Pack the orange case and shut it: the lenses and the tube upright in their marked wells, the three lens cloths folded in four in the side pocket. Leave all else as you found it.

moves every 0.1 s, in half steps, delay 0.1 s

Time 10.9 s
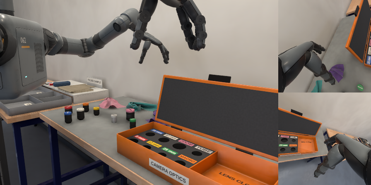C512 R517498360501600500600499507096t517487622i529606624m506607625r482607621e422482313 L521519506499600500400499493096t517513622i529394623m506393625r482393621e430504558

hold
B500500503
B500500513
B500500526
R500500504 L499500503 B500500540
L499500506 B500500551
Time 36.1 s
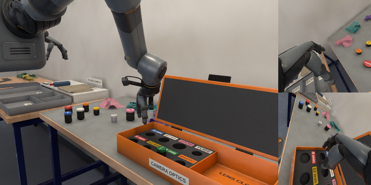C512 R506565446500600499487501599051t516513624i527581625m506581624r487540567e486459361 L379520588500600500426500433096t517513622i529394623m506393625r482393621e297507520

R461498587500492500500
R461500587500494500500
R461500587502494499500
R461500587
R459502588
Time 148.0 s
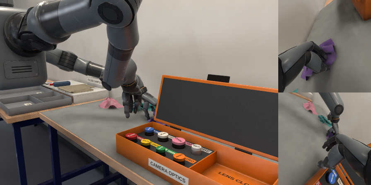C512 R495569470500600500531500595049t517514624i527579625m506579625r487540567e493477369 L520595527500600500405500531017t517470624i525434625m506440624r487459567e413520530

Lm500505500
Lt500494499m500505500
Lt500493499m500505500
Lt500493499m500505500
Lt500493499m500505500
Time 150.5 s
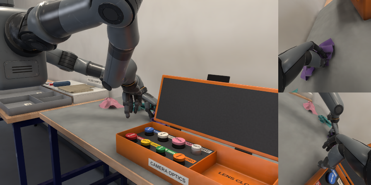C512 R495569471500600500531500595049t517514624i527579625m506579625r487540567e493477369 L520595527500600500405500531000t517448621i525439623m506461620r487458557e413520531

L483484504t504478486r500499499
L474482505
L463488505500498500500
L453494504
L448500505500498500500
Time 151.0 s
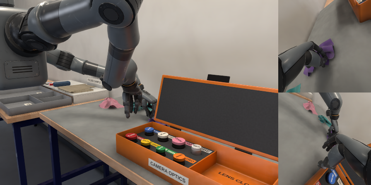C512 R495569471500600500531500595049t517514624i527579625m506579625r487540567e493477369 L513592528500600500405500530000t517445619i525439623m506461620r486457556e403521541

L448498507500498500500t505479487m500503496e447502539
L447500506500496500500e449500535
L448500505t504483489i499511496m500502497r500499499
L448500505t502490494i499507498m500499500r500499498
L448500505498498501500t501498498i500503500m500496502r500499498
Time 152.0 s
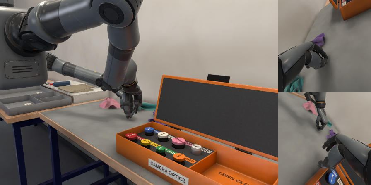C512 R495569471500600500531500595049t517514624i527579625m506579625r487540567e493477369 L485592530500600500403500525000t519450620i525435625m506453620r486457556e375522554

L449500506500498500500i500501500
L448500505t498509502i500505500m500494503r500501509
L448500505500498500500r500501507
L456500505500498500500i499506500
L464500504t498506502i499506500
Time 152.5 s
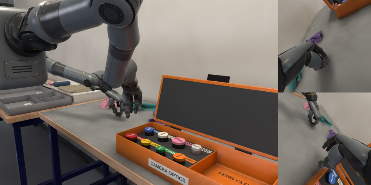C512 R495569471500600500531500595049t517514624i527579625m506579625r487540567e493477369 L471592532500600500403500524000t518457621i525439625m506449623r487460566e362522556

L475500502498498501500i499506500
L482500502i499507500m500498501
Lt500499501m500497501
Lt500498500
Lt500499500i500502499
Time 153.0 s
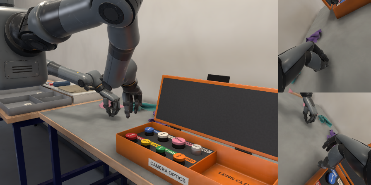C512 R495569471500600500531500595049t517514624i527579625m506579625r487540567e493477369 L466592533500600500403500522000t517461623i524447626m506445624r487459566e358521557

Lt502488495i499508496m500507497r500500499
L502500499t502483493i499510495m500509496r500500498
L509500499t501495497i500500499m500499499r500500499e511496502
L521498499t501516501i501485501m500482502r500500501
L534496497500498500500t500528502i502478502m500477502
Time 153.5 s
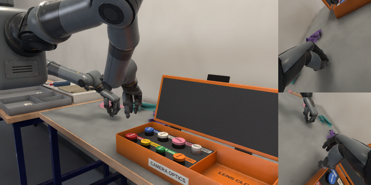C512 R495569471500600500531500595049t517514624i527579625m506579625r487540567e493477369 L467592532500600500403500522000t516457622i524447625m506447623r487459565e360521557

L544494495i502477500m500480501
L556492495500496500500t500516500m500488500
L565490494m500494500
L567492493500496500500t500501500
L567492493
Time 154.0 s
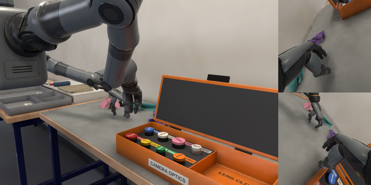C512 R495569471500600500531500595049t517514624i527579625m506579625r487540567e493477369 L481590531500600500402500520046t517485623i526423625m506422624r487459566e374523554

L568490492502496499500
L568490495502496499500
L568490495500496500500
L569490493
L568492492502496499500
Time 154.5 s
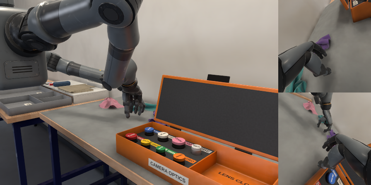C512 R495569471500600500531500595049t517514624i527579625m506579625r487540567e493477369 L500588530499600500401499517046t517484624i526422625m506422624r487459566e391522548

L567492493
L567494493499496498500
L564498492
L554508496
L544514498
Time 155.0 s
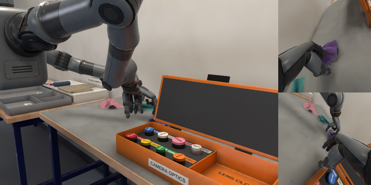C512 R495569471500600500531500595049t517514624i527579625m506579625r487540567e493477369 L518587528500600499401500514046t517484624i526422625m506422624r487459566e408520536

L532514498
L522510498
hold
hold
hold
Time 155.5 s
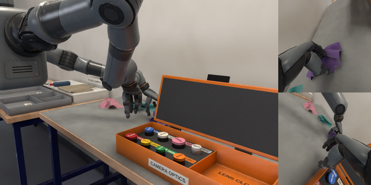C512 R495569471500600500531500595049t517514624i527579625m506579625r487540567e493477369 L524589527500600500401500514046t517484624i526422625m506422624r487459566e413520530

hold
L500502500
L498504501
L496506500
L492506503
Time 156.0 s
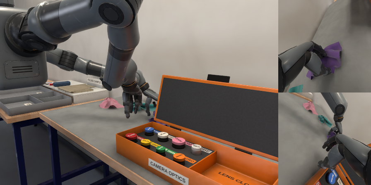C512 R495569471500600500531500595049t517514624i527579625m506579625r487540567e493477369 L524590528500600500401500514046t517484624i526422625m506422624r487459566e413520530

L492508503
L492512505
L495514503
L498514501
L502512499
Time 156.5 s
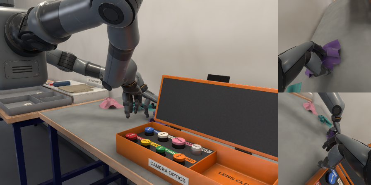C512 R495569471500600500531500595049t517514624i527579625m506579625r487540567e493477369 L522593528500600500401500514046t517484624i526422625m506422624r487459566e412521530

L506510498
L509508499
L511504498
L506504498
L502504499
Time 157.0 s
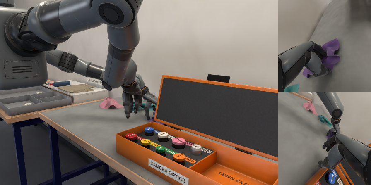C512 R495569471500600500531500595049t517514624i527579625m506579625r487540567e493477369 L524595528500600500401500514046t517484624i526422625m506422624r487459566e415521526

hold
Li500499500
L500502500501500502500
hold
hold
Lt500497500i500502500m500502500
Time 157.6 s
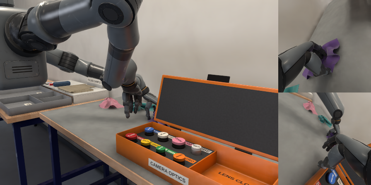C512 R495569471500600500531500595049t517514624i527579625m506579625r487540567e493477369 L524595528500600500401500514046t517484624i526422625m506422624r487459566e415521526

Lt500495500i500505500m500505500
Lt500495500
Lt500495500i500505500m500505500
Lt500495500i500505500m500505500
Li500505500m500505500
Lt500495500i500505500m500505500
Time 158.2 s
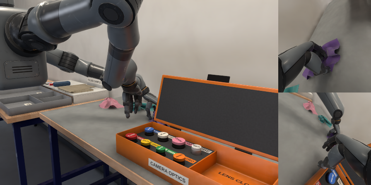C512 R495569471500600500531500595049t517514624i527579625m506579625r487540567e493477369 L524595528500600500401500514034t517478624i526428625m506428624r487459566e415521526

Lt500495500i500505500m500505500
Lt500495500i499505500m500505500
Lt500495500i499506500m500505500
Lt500495500i499506500m500505500
Lt500495500i499506500m500505500
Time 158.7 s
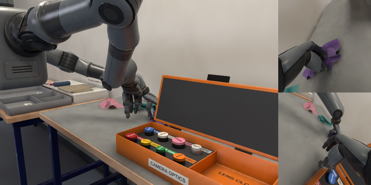C512 R495569471500600500531500595049t517514624i527579625m506579625r487540567e493477369 L524595528500600500401500514019t517470624i525434625m506436625r487459566e415521526

Lt500495500i499507500m500505500
Lt500495500i499507500m500505500
Lt500494500i499508499m500506500
Lt500494500i499509499m500506500
Lt500494499i499509499m500506499
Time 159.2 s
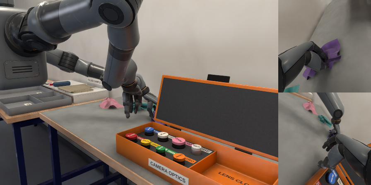C512 R495569471500600500531500595049t517514624i527579625m506579625r487540567e493477369 L524595528500600500401500514006t517464624i525441626m506442625r487459566e415521526

Lt500494499i499507499m500506499
Lt500494499i499506498m500506499
Lt500495500m500505500
Lt500495500i500502500m500503500
Lt501494498i500504499m500502499
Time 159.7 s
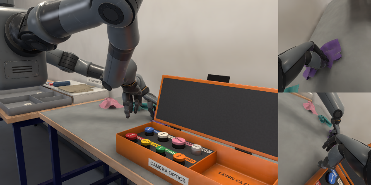C512 R495569471500600500531500595049t517514624i527579625m506579625r487540567e493477369 L524595528500600500401500514000t516459624i524449625m506450625r487459566e415521526

Lt502489496i499508497m500504497r500500497
Lt502488496i499509497m500505498
Lm500504498r500500497
Lr500500497
Lr500500497
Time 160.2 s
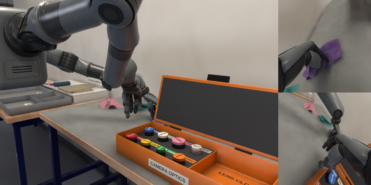C512 R495569471500600500531500595049t517514624i527579625m506579625r487540567e493477369 L524595528500600500401500514000t516458624i524450625m506451624r487459563e415521526

Lt502488496m500504498r500500497
Lr500500497
hold
L500500500r500499497
L498498501
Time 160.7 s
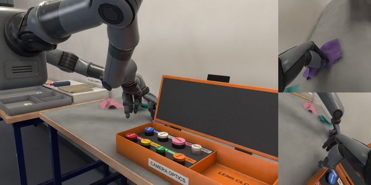C512 R495569471500600500531500595049t517514624i527579625m506579625r487540567e493477369 L524595528500600500401500514000t515458624i524450625m506451624r487459559e415521526

L498492501
L497488502r500499499
L496486500
L497486499
L497488499r500499500
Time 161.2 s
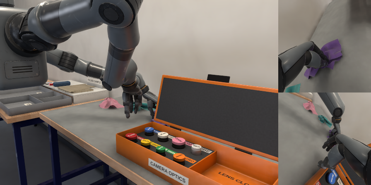C512 R495569471500600500531500595049t517514624i527579625m506579625r487540567e493477369 L523593528500600500401500514000t516458624i524450625m506451624r486458556e413521529

L498492501
hold
Lt501500499i500499499m500497500r500502504
Lr500502506
Lr500502507
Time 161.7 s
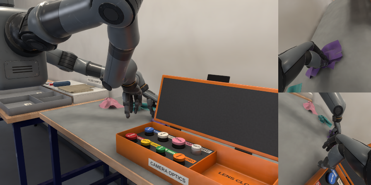C512 R495569471500600500531500595049t517514624i527579625m506579625r487540567e493477369 L523592528500600500401500514000t516459624i524450625m506450624r487458558e413521530

Lr500501505
Lt501496499m500501500r500501504
Lr500500502
Li500498500
hold
Lt501497499
Lt501499500i501492502m500498501
L502498499t501513501i502483503m500485502
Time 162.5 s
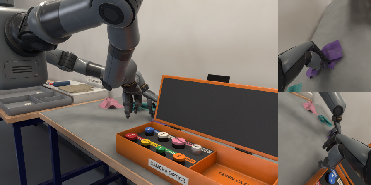C512 R495569471500600500531500595049t517514624i527579625m506579625r487540567e493477369 L523592528500600500401500514000t515461624i524451624m506449624r487460566e413521530

L502496499500502500500t501528501i503467502m500473502r500500501
L503496498500504500500t501534499i503466500m500466499
L503496498499504498500t500526498
L502496496499504498500i501486497m500485498
L502496499500506500500t500505499
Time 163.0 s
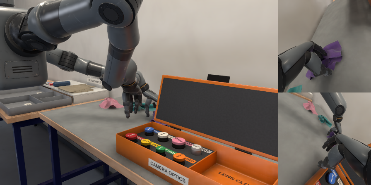C512 R495569471500600500531500595049t517514624i527579625m506579625r487540567e493477369 L524591528500600500401500517064t516494624i527414626m506414625r487460566e414520529

L503496498500506500500
L503494498500504500500
L503494498500504500500
L503494498500504500500
L502496496500504500500
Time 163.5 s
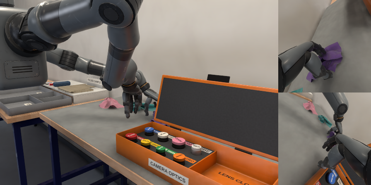C512 R495569471500600500531500595049t517514624i527579625m506579625r487540567e493477369 L525590527500600500402500521071t516497623i528410625m506410624r487460567e415519528

L502496496500504500500
L503496498499506498500
L503496498
L503496498500504500500
L503496498500504500500
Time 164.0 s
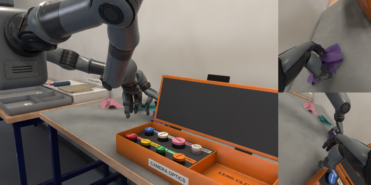C512 R495569471500600500531500595049t517514624i527579625m506579625r487540567e493477369 L526589526501600499403501525071t516497623i528410625m506410624r487460567e417518527

L503496498500506500500
L502496496
L503494498502504499500
L503494498502504499500
L503496498499504498500
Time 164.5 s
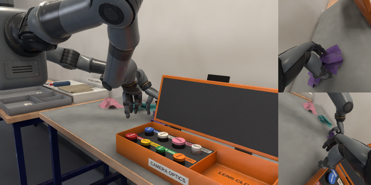C512 R495569471500600500531500595049t517514624i527579625m506579625r487540567e493477369 L527587526501600500404501529071t516497623i528410625m506410624r487460567e418517525

hold
hold
hold
L502502499
L505504497
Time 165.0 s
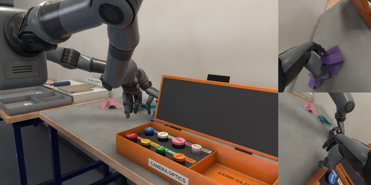C512 R495569471500600500531500595049t517514624i527579625m506579625r487540567e493477369 L527587525502600499405502531071t516497623i528410625m506410624r487460567e418517525

L511506495
L512508497
L509506496
L507506496
hold
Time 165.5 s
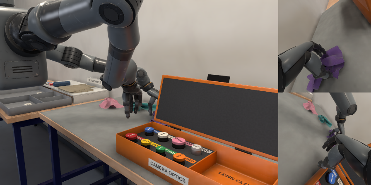C512 R495569471500600500531500595049t517514624i527579625m506579625r487540567e493477369 L530589524502600499405502531071t516497623i528410625m506410624r487460567e423515518

hold
L498500501501500502500
hold
L500500500
hold
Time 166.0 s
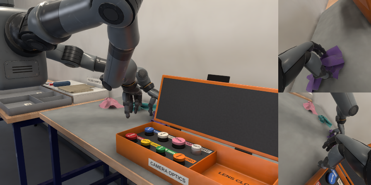C512 R495569471500600500531500595049t517514624i527579625m506579625r487540567e493477369 L530589524501600500405501531071t516497623i528410625m506410624r487460567e425514514

hold
Lt500495500i500503500m500503500
Lt500489500i499508500m500509500
Lt500486500i499512500m500512500
Lt500487500i499512500m500512500
Lt500490500i499512500m500512500
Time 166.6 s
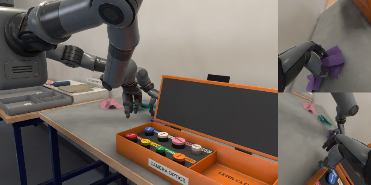C512 R495569471500600500531500595049t517514624i527579625m506579625r487540567e493477369 L530589524501600500405501531050t516486623i527419625m506419624r487460567e425513513

Lt500491500i499512500m500512500
Lt500492500i500505500m500505500
Lt500498500i499506500m500505500
Lt500498500i500503500m500503500
Lt501499500m500501500
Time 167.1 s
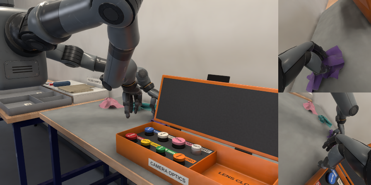C512 R495569471500600500531500595049t517514624i527579625m506579625r487540567e493477369 L530589524501600500405501531027t516475623i525432625m506432624r487460567e425513513

Lt501488497i500506498m500506498r500500498
Lt501500500i500501500m500501500r500501500
Lt501493499i500505499m500504499r500500499
Lt500504502i500497501m500498501r500500501
hold
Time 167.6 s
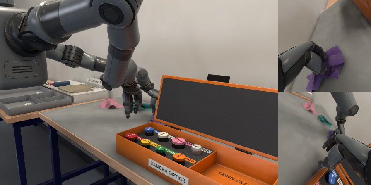C512 R495569471500600500531500595049t517514624i527579625m506579625r487540567e493477369 L530589524501600500405501531016t518469623i525437624m506436624r487460566e425513513

hold
hold
hold
Le497502509
R500506500 L500498500e489510524
R500514500e501512502 Le484518534
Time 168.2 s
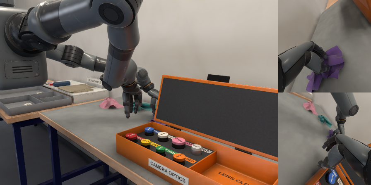C512 R495569471500600500531500595049t517514624i527579625m506579625r487540567e493477369 L530589524501600500405501531022t517472624i525434625m506434624r487460566e424514516

R498524501e501520502 Le483524537
R498530501e500530500 Le485528536
R500534500e499534498 L500498500e486528533
R500536500e499538498 L500496500e487528532
R500538500e500538500 Le490528528
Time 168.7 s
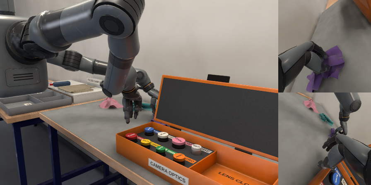C512 R495577471500600500531500595049t517514624i527579625m506579625r487540567e493485369 L530589524501600500405501531022t517472624i525434625m506434624r487460566e420521525

R500538500e499538498 Le491526523
R500534500e499534498 Le495522518
R500530500e500530500 L500500500e494520513
R500522500e500524500 Le497516509
R500516500e500518500
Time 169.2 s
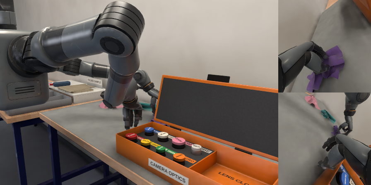C512 R495586471500600500531500595049t517514624i527579625m506579625r487540567e493494369 L530589524501600500405501531022t517472624i525434625m506434624r487460566e419527529

hold
hold
hold
hold
Lt500503500i500497500m500497500
Lt500509500i501492500m500491500
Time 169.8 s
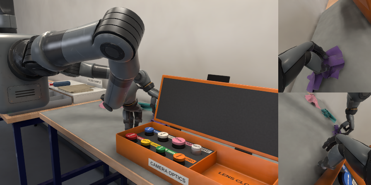C512 R495587471500600500531500595049t517514624i527579625m506579625r487540567e493495369 L530589524501600500405501531022t517472624i525434625m506434624r487460566e419528530

L500500500t500514500i501487500m500486500
Lt500517500i502484500m500483500
L502500499499498498500t500517500i502484500m500484500
hold
L503500501500498500500t500506499
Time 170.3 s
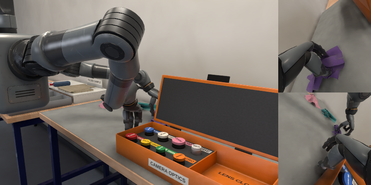C512 R495587471500600500531500595049t517514624i527579625m506579625r487540567e493495369 L530589524502600499405502530063t517493624i527414625m506413625r487460566e419528530

L503498501
hold
L502498499500498500500
hold
hold
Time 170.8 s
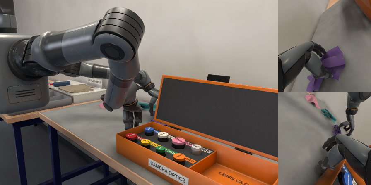C512 R495587471500600500531500595049t517514624i527579625m506579625r487540567e493495369 L531589524502600499404502529070t517496623i527411625m506410624r487460566e419528529

L502500499500498500500
hold
hold
L500498500
hold
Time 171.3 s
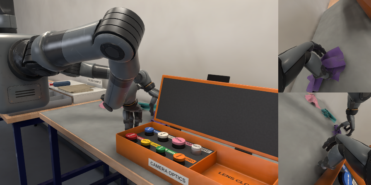C512 R495587471500600500531500595049t517514624i527579625m506579625r487540567e493495369 L531589524502600499404502528070t517496623i527411625m506410624r487460566e419528529

hold
hold
L500504500
L500506500
L500510500
L500514500
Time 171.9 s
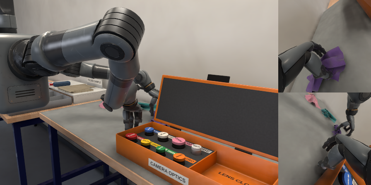C512 R495587471500600500531500595049t517514624i527579625m506579625r487540567e493495369 L531590524502600499404502528070t517496623i527411625m506410624r487460566e420528528

L500518500
L500520500
L498518501
L499516498
L500512500
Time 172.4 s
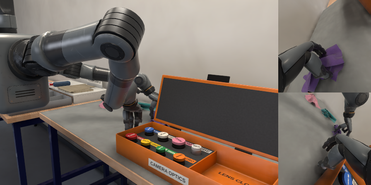C512 R495587471500600500531500595049t517514624i527579625m506579625r487540567e493495369 L531595524502600499404502528070t517496623i527411625m506410624r487460566e420530526

L500508500
hold
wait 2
Lt500492500i500505500m500506500
Lt500486500i499511500m500511500
Lt500486500i499511500m500512500
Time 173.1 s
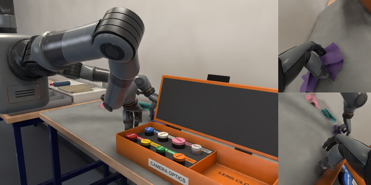C512 R495587471500600500531500595049t517514624i527579625m506579625r487540567e493495369 L531595524501600499404502528065t517495623i527413625m506413625r487460566e421530525

Lt500487500i499511500m500512500
R500502500 Lt500489500i499512500m500512500
Lt500490500i499512500m500511500
Lt501490500i499506500m500505500
Lt501499500m500501500
